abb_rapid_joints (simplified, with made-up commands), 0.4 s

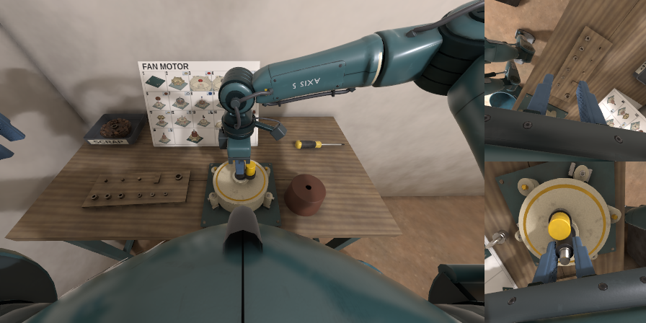R joints 105 13 -107 101 -77 74 -6, 393 8 135, 0 0 -100, -100 -1 0, 22. L joints 140 85 -109 119 -71 115 -33, 310 390 299, 1 0 -100, 94 34 1, 35. Torso joints 390. Base. Head 0 50. Camera 106 0 493, 64 0 -77, 0 -100 0
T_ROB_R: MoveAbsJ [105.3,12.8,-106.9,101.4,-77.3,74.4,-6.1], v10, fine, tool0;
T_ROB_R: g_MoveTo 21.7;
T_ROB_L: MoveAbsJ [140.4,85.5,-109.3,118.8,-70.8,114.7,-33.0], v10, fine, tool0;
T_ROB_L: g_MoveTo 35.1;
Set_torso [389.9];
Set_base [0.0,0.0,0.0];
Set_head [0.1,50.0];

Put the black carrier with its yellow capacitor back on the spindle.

T_ROB_R: MoveAbsJ [105.1,12.7,-106.9,101.1,-77.0,74.6,-6.4], v10, fine, tool0;
T_ROB_R: g_MoveTo 39.7;
T_ROB_L: MoveAbsJ [140.5,85.5,-109.2,118.7,-70.7,114.8,-33.0], v10, fine, tool0;
Set_base [0.0,-0.2,0.0];
